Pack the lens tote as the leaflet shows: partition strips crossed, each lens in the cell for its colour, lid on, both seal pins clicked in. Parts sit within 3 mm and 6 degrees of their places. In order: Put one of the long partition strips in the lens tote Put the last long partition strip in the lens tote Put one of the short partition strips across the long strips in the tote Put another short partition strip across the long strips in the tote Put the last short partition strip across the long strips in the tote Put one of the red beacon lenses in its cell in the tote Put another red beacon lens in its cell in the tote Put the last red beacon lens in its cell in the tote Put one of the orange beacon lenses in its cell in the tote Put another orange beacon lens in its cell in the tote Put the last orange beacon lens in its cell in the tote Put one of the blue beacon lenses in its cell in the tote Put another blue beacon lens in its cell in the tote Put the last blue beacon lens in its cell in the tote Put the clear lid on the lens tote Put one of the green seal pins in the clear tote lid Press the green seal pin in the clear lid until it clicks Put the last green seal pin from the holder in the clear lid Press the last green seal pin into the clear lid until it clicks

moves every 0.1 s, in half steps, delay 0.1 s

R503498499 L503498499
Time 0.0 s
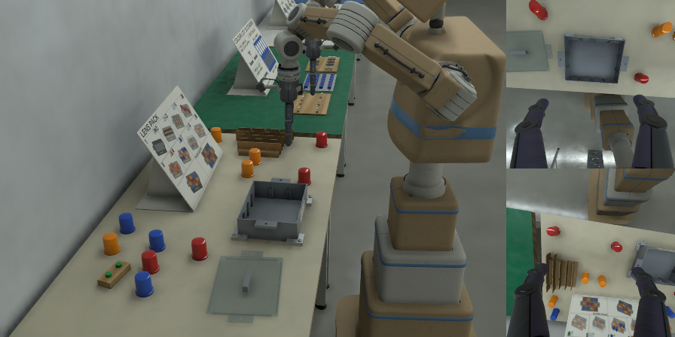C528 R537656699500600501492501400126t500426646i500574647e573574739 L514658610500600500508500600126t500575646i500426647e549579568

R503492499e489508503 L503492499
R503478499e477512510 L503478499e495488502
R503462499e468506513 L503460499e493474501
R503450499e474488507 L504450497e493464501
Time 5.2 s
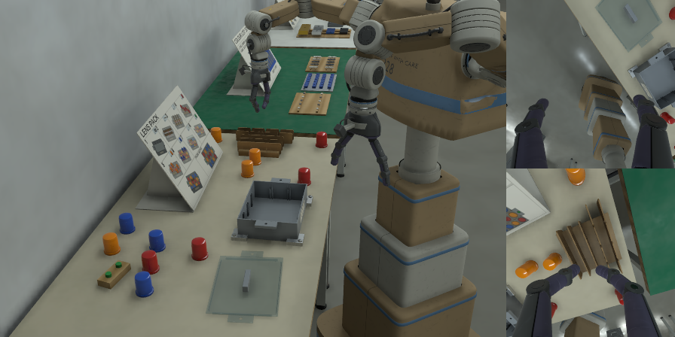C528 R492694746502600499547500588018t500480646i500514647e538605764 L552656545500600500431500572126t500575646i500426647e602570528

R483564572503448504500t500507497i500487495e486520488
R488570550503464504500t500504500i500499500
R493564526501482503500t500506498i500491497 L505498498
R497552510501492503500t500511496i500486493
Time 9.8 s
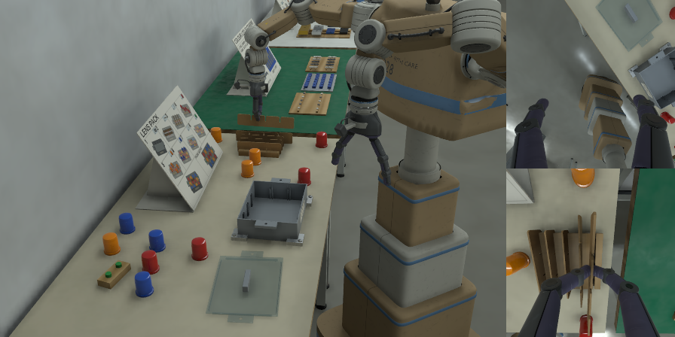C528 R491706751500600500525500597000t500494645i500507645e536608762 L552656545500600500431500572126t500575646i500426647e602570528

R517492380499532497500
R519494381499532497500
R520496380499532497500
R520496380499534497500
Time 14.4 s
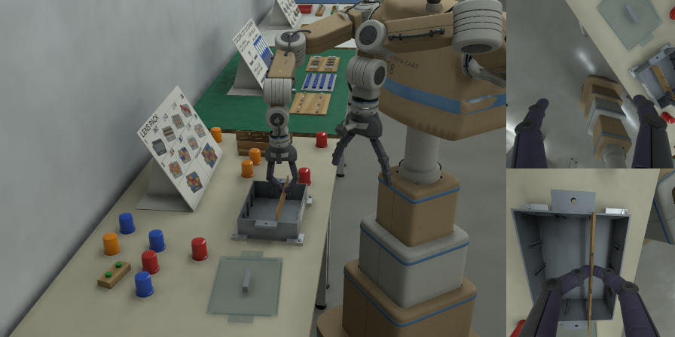C528 R510710620506600498598494481000t500494645i500507645e518618669 L552656544500600500431500572126t500575646i500426647e602570528

hold
R504508502
R504518500503498499500
R504528502
R504532502
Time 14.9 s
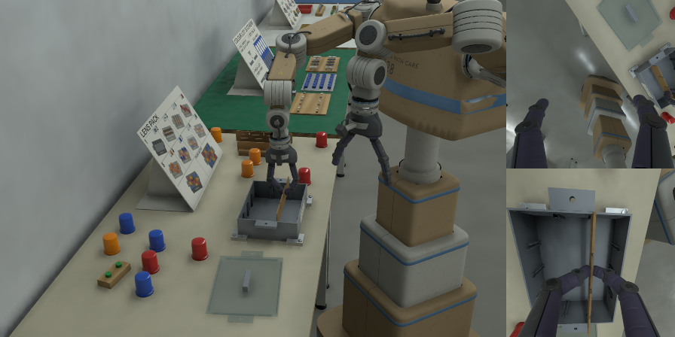C528 R510713620507600500598493482000t500494645i500507645e520620666 L552656544500600500431500572126t500575646i500426647e602570528

R503538504
R503538504
R503530504
R503516504
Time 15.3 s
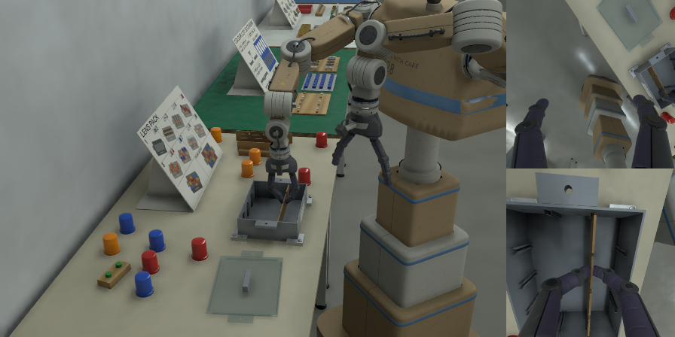C528 R510721620507600500598493482000t500494645i500507645e523625664 L552656544500600500431500572126t500575646i500426647e602570528

R503504504
hold
hold
Rt500513493i500479489
Rt500499500i500499500
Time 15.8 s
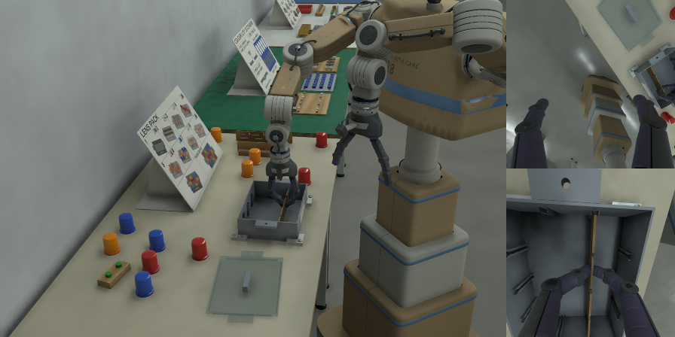C528 R510722620506600500598494482000t500495645i500507645e523626664 L552656544500600500431500572126t500575646i500426647e602570528

Rt500498500i500502500
Rt500497500i500503500
hold
hold
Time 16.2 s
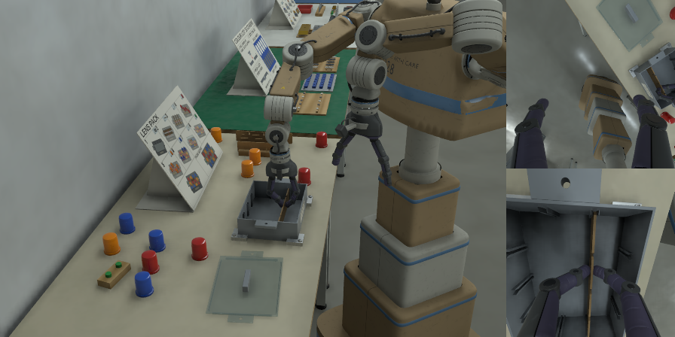C528 R510723620507600500598494482002t500491645i500510646e524626664 L552656544500600501431500572126t500575646i500426647e602570528

hold
Rt500498500
R503482504t500497501i500501501
R503454504i500502501
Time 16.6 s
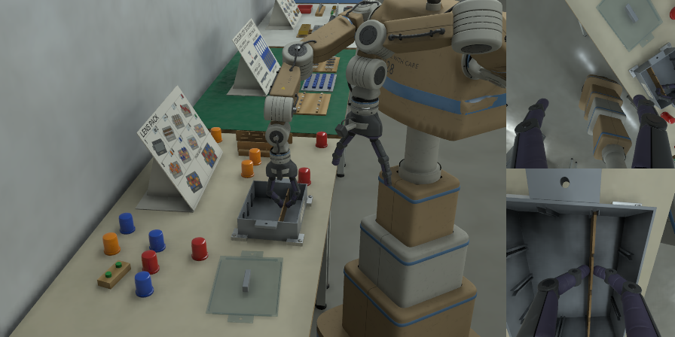C528 R510723620507600500598494482004t500490645i500510645e523625664 L552656544500600500431500572126t500575646i500426647e602570528

R500436518499496502500
R495436545499486502500
R490454576498476499500t500499500
R485478603498466499500
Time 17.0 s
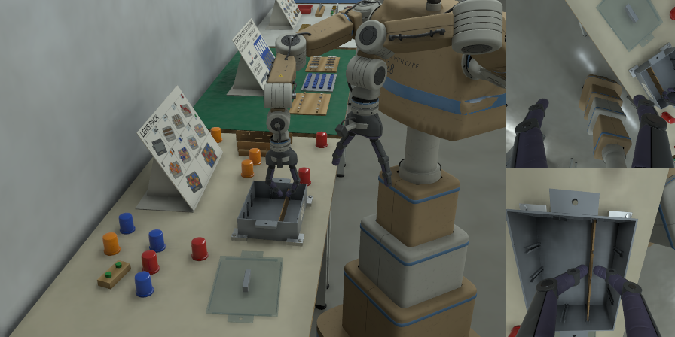C528 R509711625505600499599495488008t500488646i500512646e515618676 L552656544500600501431500572126t500575646i500426647e602570528

R482496617498460499500
R483502620499460502500e474482606
R484502622499458502500e481480601
R482502621499458502500
